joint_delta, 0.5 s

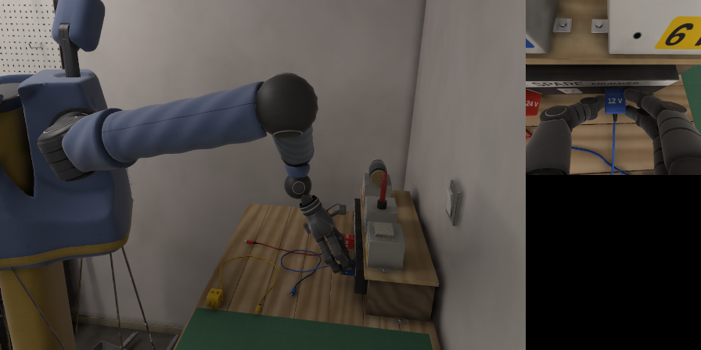R joints 112 38 -128 120 -70 -29 -74, 773 -291 73, 49 -26 -83, -45 -89 1, 27, tips 0 -23 175, 15 26 178, -15 28 177. Torso joints 693. Base. Camera 276 -1397 764, 21 92 -34, 98 -22 1

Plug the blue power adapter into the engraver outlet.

R507499492505506497500510t500496500i500504500m500504500 T498 B500500500
